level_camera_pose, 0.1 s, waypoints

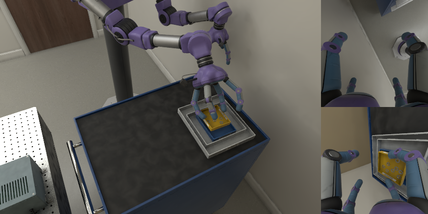R 237 687 565, 30 65 -70, 47 54 70, 120, tips 0 -73 179, 67 -2 179, -1 67 179, -72 0 179. L 331 865 1160, 0 100 0, -68 0 -73, 195, tips 0 110 179, 110 0 179, 0 -110 179, -110 0 179. Camera 1756, 1 76 65, 100 -2 0
R559672391530565430547554570120t500500500i500500500m500500500r500500500 L583716540500600500432500427195t500500500i500500500m500500500r500500500

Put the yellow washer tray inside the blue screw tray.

R561672391531564430546554571105i490507498m507490498
